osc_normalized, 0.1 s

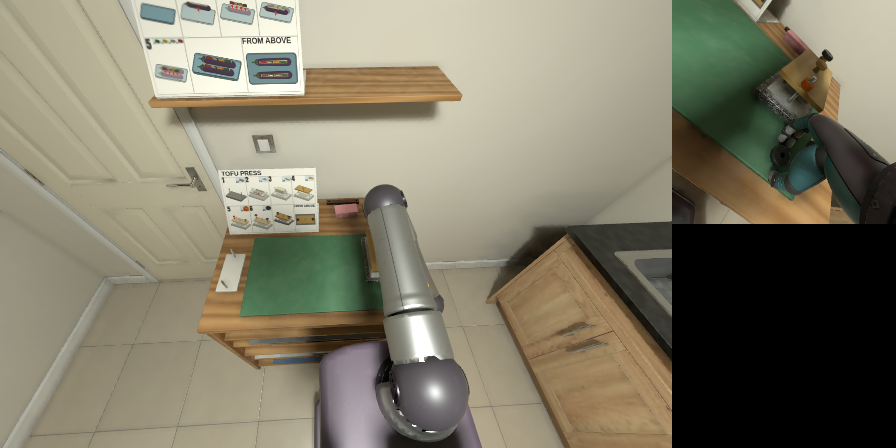R 387 -110 26, 0 0 -100, 99 13 0, 46, tips 15 16 124, 24 78 126, 6 77 126, -10 40 66, -21 39 60. Base. Camera 19 149 934, 63 -3 -77, -5 -100 0

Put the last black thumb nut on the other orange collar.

[0.000, 0.000, 0.000, 0.000, 0.000, 0.000, 0.23, 0.000, 0.006, 0.000, -0.003, -0.006, 0.000, 0.000, 0.000, 0.000, 0.000, 0.000, 0.000, 0.000, 0.000, 0.000, 0.000, 0.000, 0.000]
